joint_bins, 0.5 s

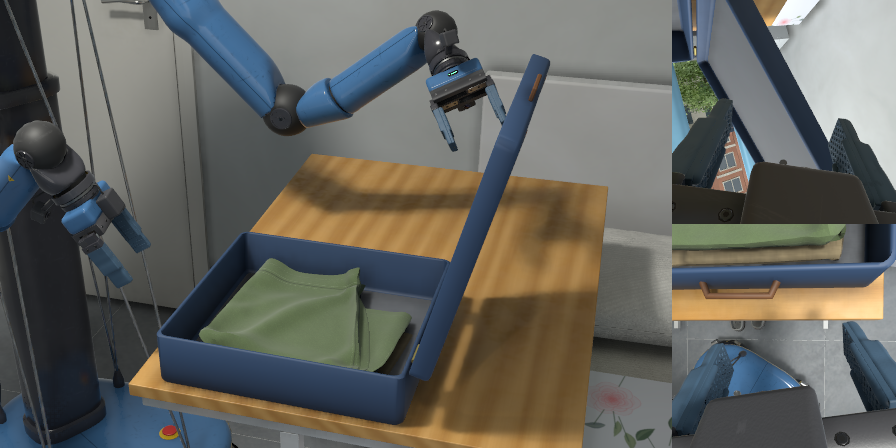R joints -9 -5 138 19 -107 -21, 417 -94 145, 36 36 -86, 64 -77 -6, 90. L joints 33 36 92 49 -88 108, 685 412 296, 77 -40 -49, 61 68 41, 79. Torso joints 648. Base. Camera 1593 -770 886, -64 61 -46, 69 72 -1

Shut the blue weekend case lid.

128 128 128 128 127 128 244 134 143 104 161 145 170 224 128 128 128 128
